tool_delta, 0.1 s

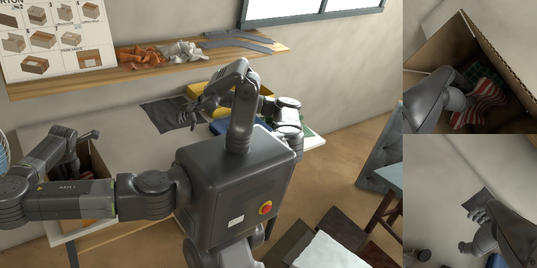R 21 872 1227, 0 100 0, -75 0 66, 57, tips 15 11 124, 21 83 125, 4 83 125, -13 84 121, -28 86 110. L -351 893 861, 24 93 -29, 49 -37 -79, 1, tips 14 -36 125, 22 -52 126, 4 -52 126, -13 -47 122, -28 -49 109. Base. Camera 1805, 6 60 80, 99 -10 0

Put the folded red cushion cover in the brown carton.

R500500500500500500499t500501500i500499500m500500500r500500500l500500500 L499485502504500500499t504475490i497514494m500506497r500501500l500499500 B500500500
